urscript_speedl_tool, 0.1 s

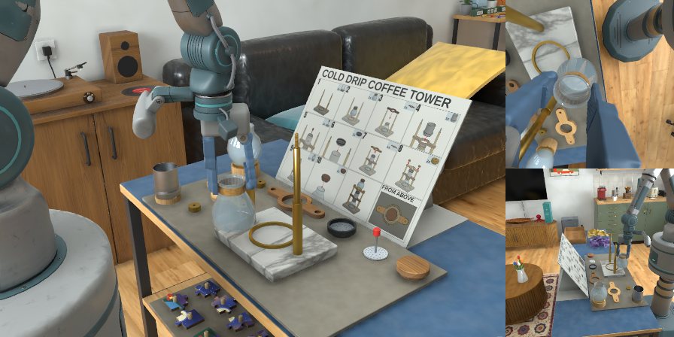R -80 398 866, -2 100 1, -100 -2 -10, 50. Base. Camera 542, -2 39 92, 100 4 0

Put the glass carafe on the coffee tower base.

speedl(in_tool([0.010, -0.159, 0.029, 0.00, 0.00, 0.00]), a=5)
rq_move(133)
set_base([0.000, 0.000, 0.00])
